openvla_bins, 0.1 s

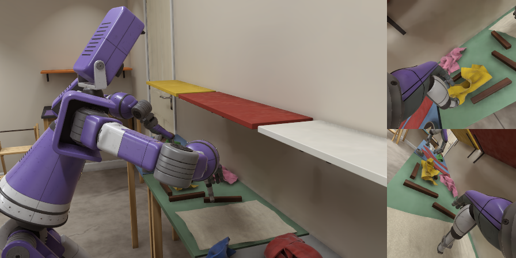R 73 220 1369, 21 90 38, 13 -41 90, 96, tips 15 -12 123, 21 106 124, 4 106 125, -13 107 122. L -134 112 1681, -8 98 18, -94 -1 -33, 34, tips 15 -22 124, 21 -70 125, 4 -72 125, -12 -72 122. Base. Camera 605, -2 -98 -22

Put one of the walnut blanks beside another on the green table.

128 128 128 128 128 128 255 128 128 128 128 128 128 128 128 128 128 128 128 131 134 119 128 128 128 91 128 128 128 128 128 128 128 128 128 128 128 128 128 128 128
